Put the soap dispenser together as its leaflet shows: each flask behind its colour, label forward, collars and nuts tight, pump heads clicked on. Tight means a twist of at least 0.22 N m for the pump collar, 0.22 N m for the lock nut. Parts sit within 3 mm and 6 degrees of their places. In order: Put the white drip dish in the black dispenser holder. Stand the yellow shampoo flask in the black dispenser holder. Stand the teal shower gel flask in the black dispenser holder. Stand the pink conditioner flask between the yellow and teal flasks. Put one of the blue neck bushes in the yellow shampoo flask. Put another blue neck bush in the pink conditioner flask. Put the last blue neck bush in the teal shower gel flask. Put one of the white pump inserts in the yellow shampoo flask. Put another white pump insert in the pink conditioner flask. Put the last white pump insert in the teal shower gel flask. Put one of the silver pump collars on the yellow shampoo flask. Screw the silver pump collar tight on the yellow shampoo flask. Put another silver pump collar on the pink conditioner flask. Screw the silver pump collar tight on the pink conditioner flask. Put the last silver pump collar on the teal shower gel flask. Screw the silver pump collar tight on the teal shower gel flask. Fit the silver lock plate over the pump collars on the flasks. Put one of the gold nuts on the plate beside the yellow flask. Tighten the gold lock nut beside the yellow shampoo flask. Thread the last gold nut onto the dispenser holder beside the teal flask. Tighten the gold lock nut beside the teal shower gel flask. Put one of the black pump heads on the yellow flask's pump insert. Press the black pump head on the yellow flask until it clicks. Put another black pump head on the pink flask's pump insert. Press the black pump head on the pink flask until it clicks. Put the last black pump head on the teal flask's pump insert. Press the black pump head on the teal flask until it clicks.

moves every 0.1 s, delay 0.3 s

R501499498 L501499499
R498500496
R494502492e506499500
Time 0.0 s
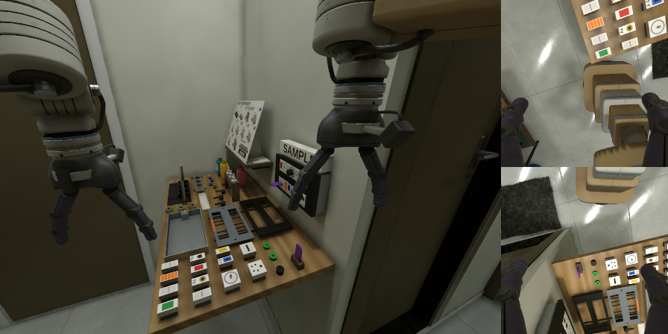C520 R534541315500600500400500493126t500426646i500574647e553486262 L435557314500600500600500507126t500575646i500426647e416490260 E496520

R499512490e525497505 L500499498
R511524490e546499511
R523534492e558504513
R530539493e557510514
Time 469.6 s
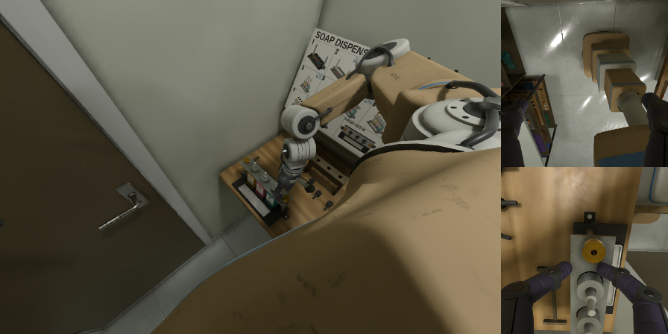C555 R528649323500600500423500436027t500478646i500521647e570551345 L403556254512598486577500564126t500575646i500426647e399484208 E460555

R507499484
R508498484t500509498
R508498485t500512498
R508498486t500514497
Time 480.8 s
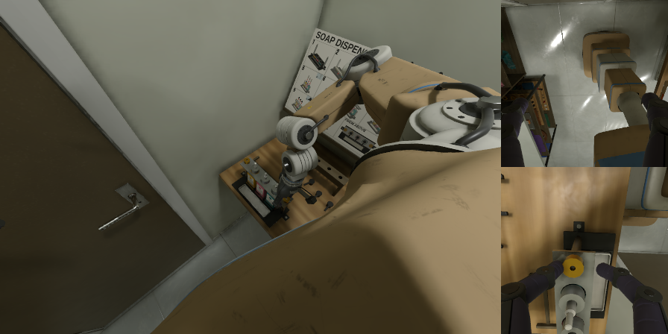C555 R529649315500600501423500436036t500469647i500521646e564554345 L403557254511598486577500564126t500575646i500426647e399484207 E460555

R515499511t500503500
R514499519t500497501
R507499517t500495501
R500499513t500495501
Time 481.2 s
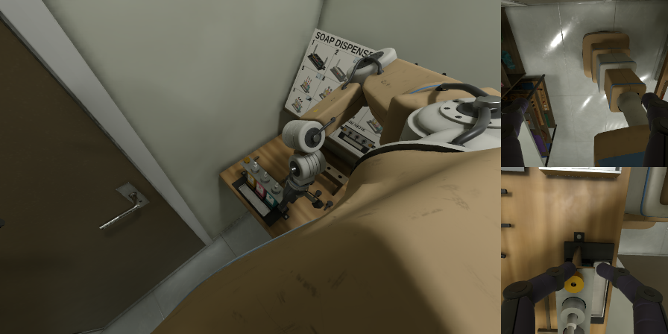C555 R533649313500600500423500436022t500483644i500521646e568555346 L403557254512598486577500564126t500575646i500426647e399484209 E460555

R495498513
R491499514e494494504
R490499514i500489498e490495504
R492500512i500485497e491498503
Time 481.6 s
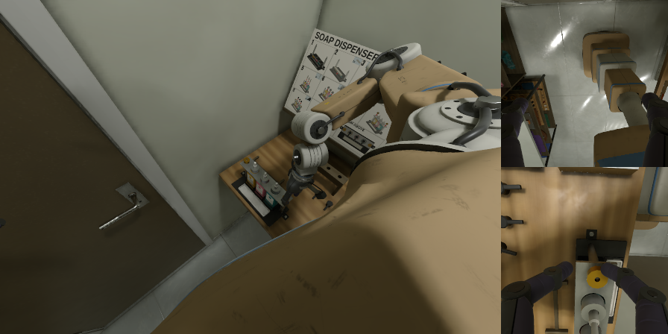C555 R535649320500600499424499435036t500478646i500531648e576552344 L403557255512598486577500564126t500575646i500426647e398484210 E460555

R493499510i500483497e492500502
R491499501i500486497
R486498486i500493499
R487498478i500502501
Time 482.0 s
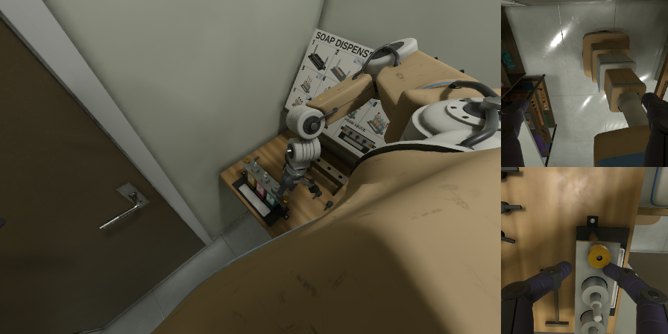C555 R531649325500600500423500436028t500477646i500522646e573551344 L403557254512598486577500564126t500575646i500426647e399484208 E460555

R493498480i500505501
R499499484i500506501
R505499485
R508500484t500507499
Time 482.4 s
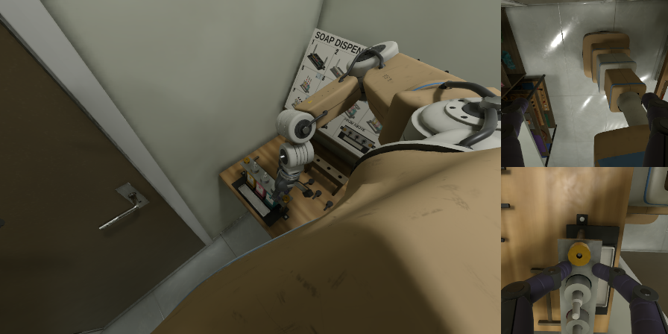C555 R526649319500600501423500436027t500475647i500518646e565553346 L403557254512598486577500564126t500575646i500426647e399484209 E460555

R509499484t500510498
R507498486t500513497
R507499487t500514497
R510499496t500512497
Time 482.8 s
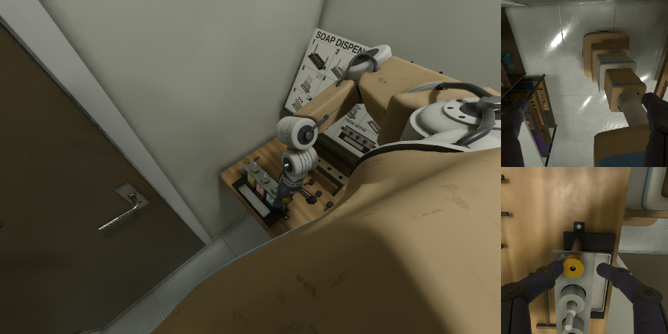C555 R529649315500600501423500436037t500469648i500522646e564554345 L403556254511598486577500564126t500575646i500426647e399484207 E460555

R515499511t500504499
R514499519t500497501
R508499517t500494501
R501498513t500495501
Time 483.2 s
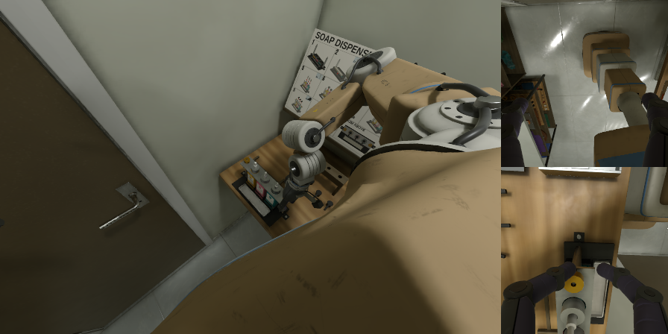C555 R533649313500600500423500436022t500483644i500522646e567555346 L403557254512598486577500564126t500575646i500426647e399484209 E460555

R495498512
R491499514i500494499
R490499514i500489498
R491500512i500484497
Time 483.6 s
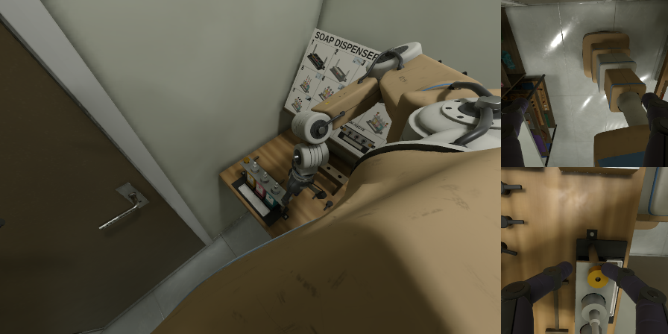C555 R536649320500600499424499435034t500478645i500529648e576552344 L403556254511598486577500564126t500575646i500426647e398484209 E460555

R492499511i500482497
R491499504501496500500i500485497
R489498493501488500500i500493498e481501505
R492498486500483500500i500502500e483501504
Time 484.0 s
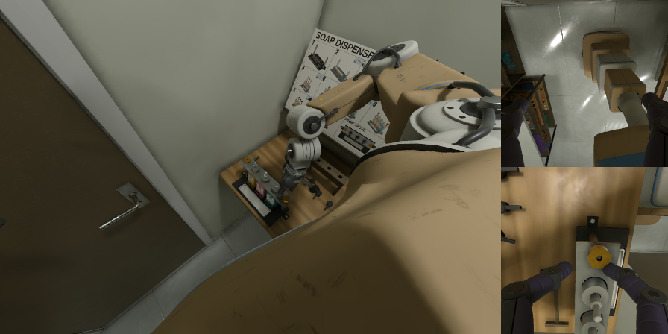C555 R532649324500600500423500436031t500478646i500526647e574551344 L403557254512598486577500564126t500575646i500426647e399484209 E460555

R501499485500481500500i500506501e493501501
R507500487500480500500
R508499489500480500500i500504501
R506499492500485500500
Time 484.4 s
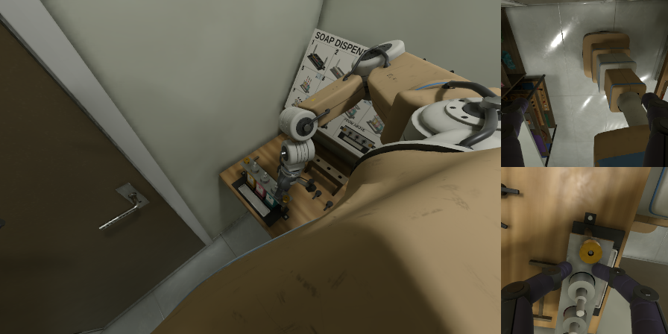C555 R528649322500600500437500423023t500478646i500517645e568552346 L403557254511598486577500564126t500575646i500426647e399484208 E460555

R504499496500493500500
hold
hold
hold
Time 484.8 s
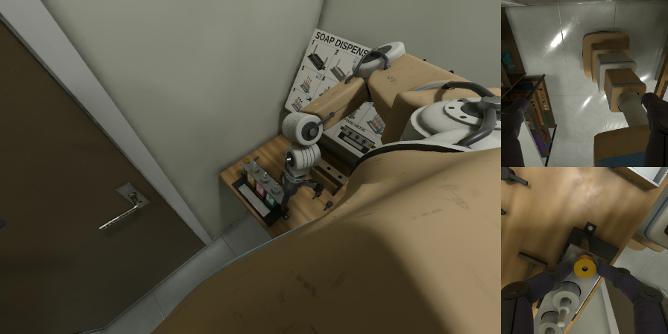C555 R531649319500600500458500409028t500478646i500522646e569553345 L403557254512598486577500564126t500575646i500426647e399484209 E460555

R499501498500497500500
R498503498500494500500
R499502499500495500500
hold
hold
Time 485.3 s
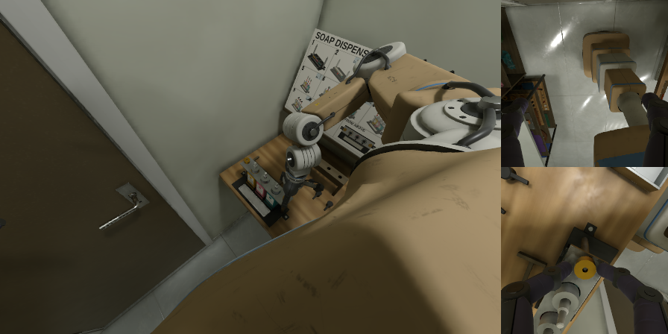C555 R531650318500600500461500408028t500478646i500522646e569553345 L403557254512598486577500564126t500575646i500426647e399484209 E460555

Rt500504500i500496500
hold
Ri500496500
Rt500499500i500499500
Rt500509497i500485495
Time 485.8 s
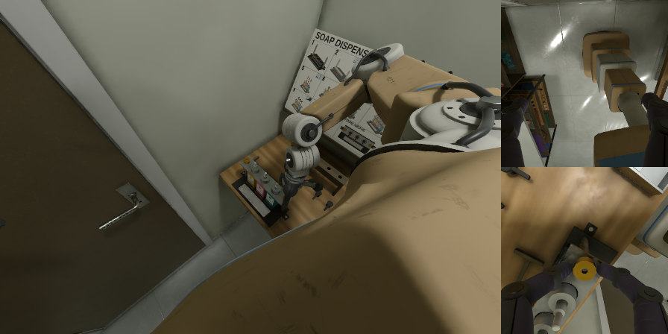C555 R531650319500600500464499407027t500478646i500521646e569553345 L403557254512598486577500564126t500575646i500426647e399484209 E460555

Rt500520491i500471486
R500498499501501500500t500527487i500462478
R500498499501506500500
R500498498500512500500t500526487i500463478
R500498498500515500500
R500498498500515500500
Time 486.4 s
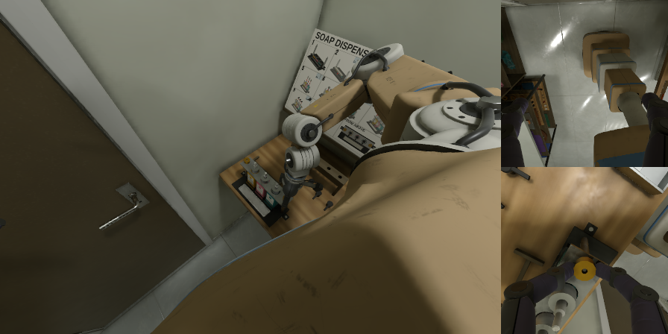C555 R531650319500600500462500407018t500483645i500517646e569553345 L403557254512598486577500564126t500575646i500426647e399484209 E460555

R500498498500514500500
R500498498500515500500
R499498498500515500500
R499498498500515500500
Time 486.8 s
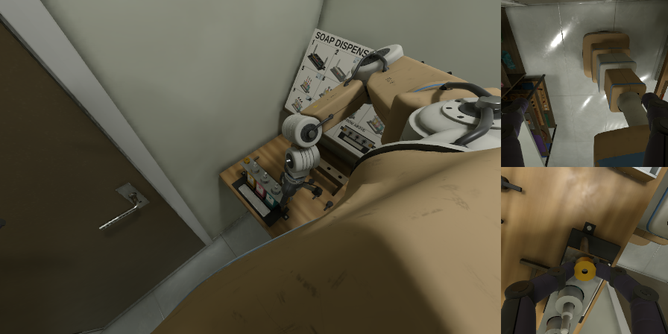C555 R531650319500600500446500416018t500483645i500517646e569554345 L403557254512598486577500564126t500575646i500426647e399484208 E460555

R500498498500515500500
R500498498500514500500
R499498498500515500500
R499498498500515500500
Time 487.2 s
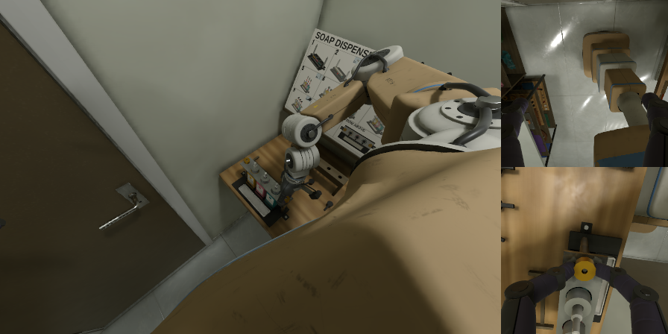C555 R531651319500600500428500430018t500483645i500517646e569554345 L403557254512598486577500564126t500575646i500426647e399484208 E460555

R500498498500511500500
R500498498500507500500
R499498498500505500500
R499498498500505500500
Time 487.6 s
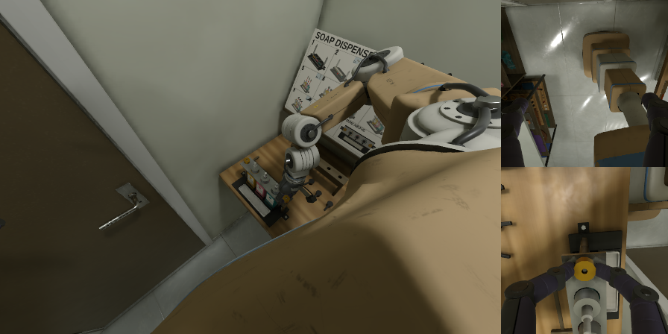C555 R531651319500600500414500449018t500483645i500517646e570555345 L403557254512598486577500564126t500575646i500426647e399484208 E460555

R499498498500505500500
R500498498500505500500e496497501
R499498498500506500500
R499498498500506500500
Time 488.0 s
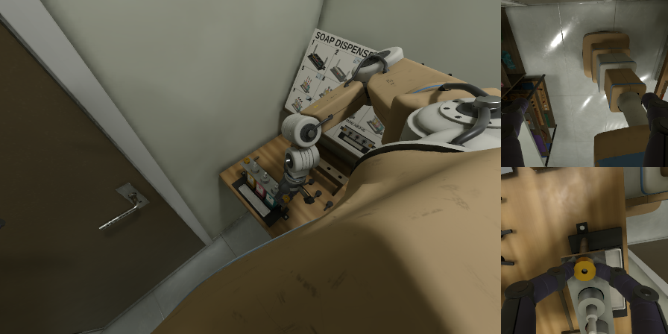C555 R531651319500600500411500455018t500483645i500517646e570555345 L403557254512598486577500564126t500575646i500426647e399484208 E460555

R500498498500500500500
hold
hold
hold
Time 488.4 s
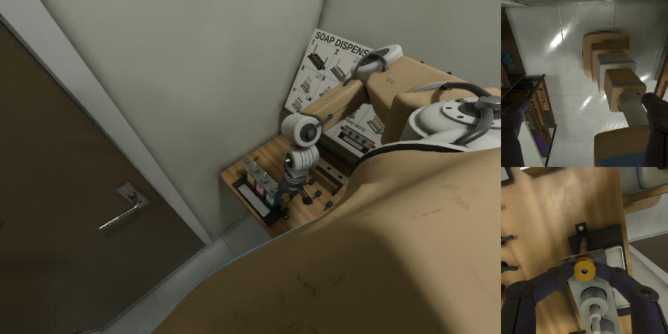C555 R531650318500600500408500462018t500483645i500517646e569554345 L403557254512598486577500564126t500575646i500426647e399484208 E460555

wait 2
R500498498500504500500
R500498498500507500500
R500499498500509500500
R500498498501508500500
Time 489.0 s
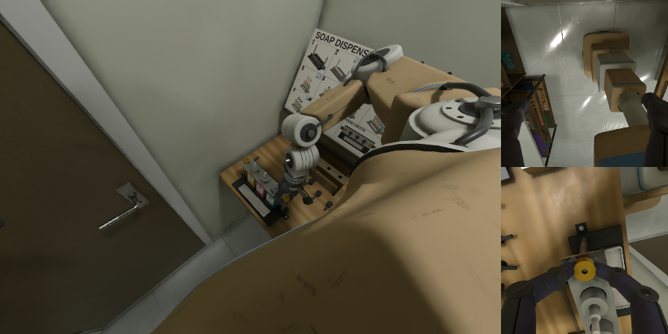C555 R531650318500600499408500460018t500483645i500517646e569554345 L403557254512598486577500564126t500575646i500426647e399484208 E460555

R500498498501505500500
hold
hold
R500498498500505500500
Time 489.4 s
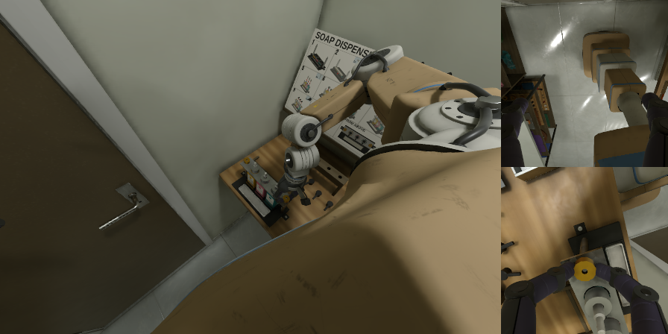C555 R531650318500600500405500470018t500483645i500517646e569554345 L403557254512598486577500564126t500575646i500426647e399484208 E460555

R500498498500509500500
R500498498500510500500
R500498498500509500500
R500498498500506500500
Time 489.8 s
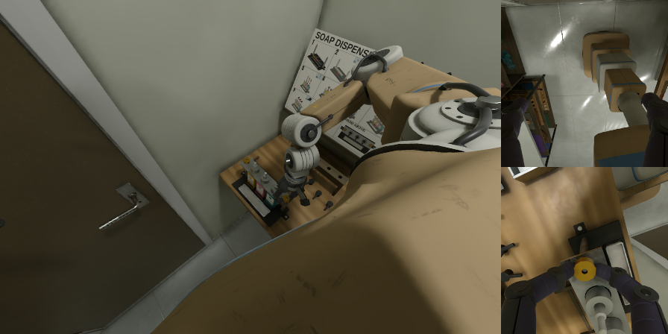C555 R531650318500600500404500473018t500483645i500517646e569554345 L403557254512598486577500564126t500575646i500426647e399484208 E460555

R500498498500503500500
hold
hold
Rt500514495i500480492
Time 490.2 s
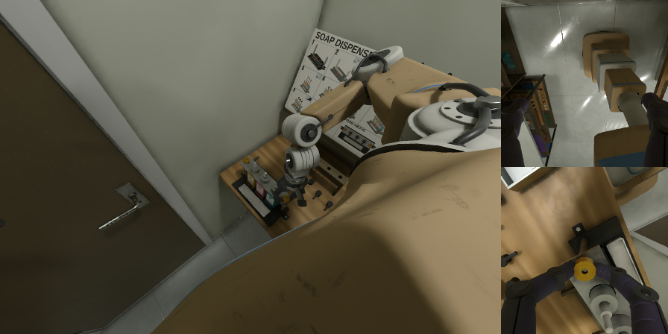C555 R531650318500600500401500484018t500483645i500517646e570554345 L403557254512598486577500564126t500575646i500426647e399484208 E460555

Rt500499500i500499500
Rt500498500i500502500
R500499499t500496500i500504500
Rt500494500i500506500
Rt500493500i500507500
Rt500496500i500505500
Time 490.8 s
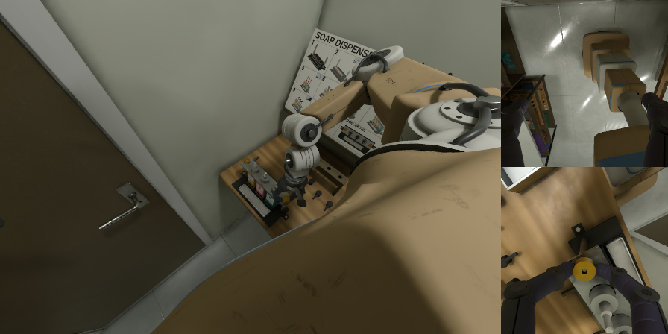C555 R531650318500600500401500485022t500480646i500519646e570554345 L403557254512598486577500564126t500575646i500426647e399484208 E460555

Ri500502500
R500494498
R501486498500501500500
R505482501500504500500
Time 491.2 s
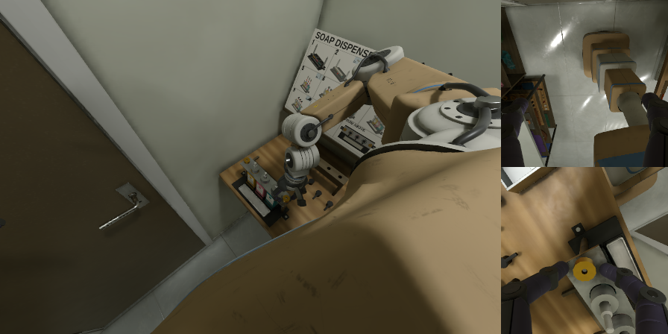C555 R531650319500600500401500486036t500474646i500526646e570554345 L403557254512598486577500564126t500575646i500426647e399484209 E460555

R513485505500507500500
R525491511500510500500
R539498517500515499500
R547505520500518499500
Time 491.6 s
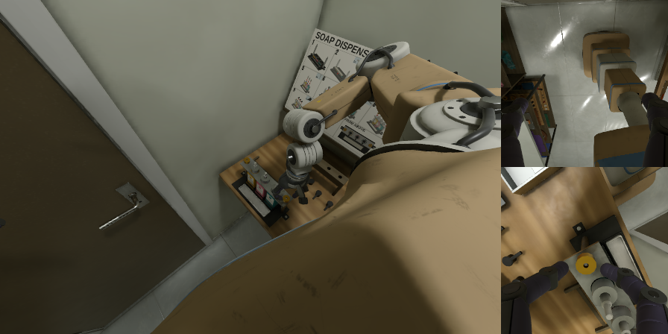C555 R532646319500600500401500488036t500474646i500526646e572552345 L403557254512598486577500564126t500575646i500426647e399484209 E460555

R548512521501519500500
R545517521501519500500
R544522520500519500500
R539528518500519500500
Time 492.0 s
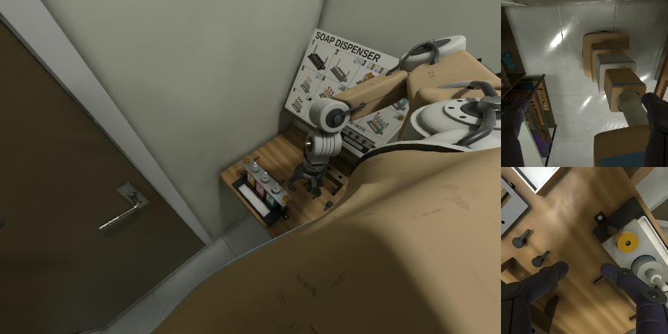C555 R549646327500600499401500513036t500474646i500526646e595545334 L403557254512598486577500564126t500575646i500426647e399484208 E460555

R534535516501519500500
R527537511501517500500
R515531505501513500500
R506521501501508500500
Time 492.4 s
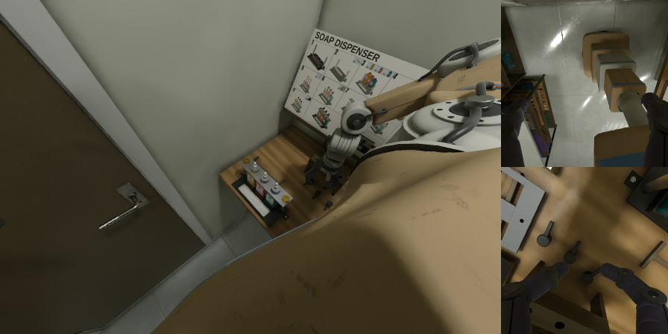C555 R567658336501600499409501541036t500474646i500526646e601545329 L403557254512598486577500564126t500575646i500426647e398484209 E460555

R501508499501503500500
R500501498501501500500
hold
hold
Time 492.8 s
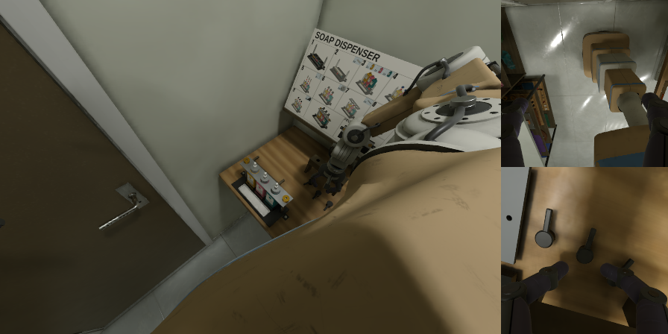C555 R573670339500600499416501555036t500474646i500526646e597550331 L403557254512598486577500564126t500575646i500426647e398484208 E460555

hold
hold
R499498499
hold
hold
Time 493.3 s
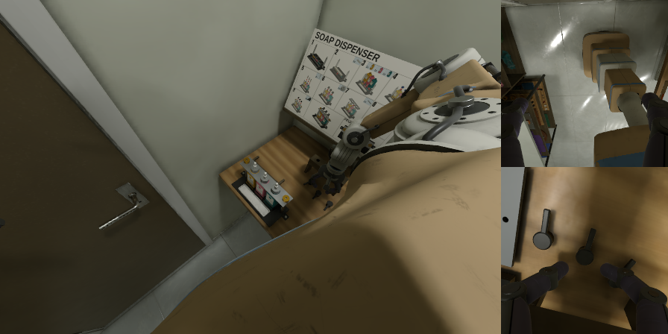C555 R573670339500600500417500556036t500474646i500526646e597550331 L403557254512598486577500564126t500575646i500426647e398484209 E460555

hold
R500507498e493503505
R500515498500500501500e489510506
R500517499e490514504
R500515498
R500512498
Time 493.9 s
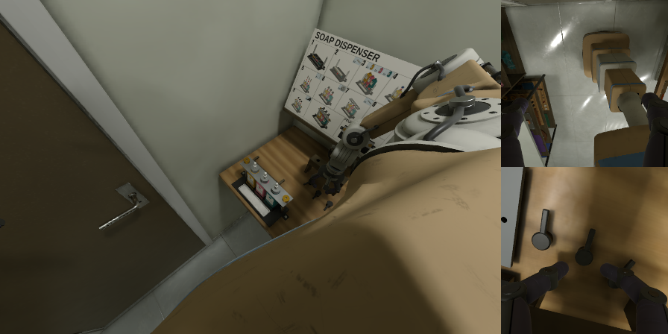C555 R573672339500600500417500556036t500474646i500526646e596551332 L403557254512598486577500564126t500575646i500426647e398484209 E460555

R501509498
R500505498
hold
hold
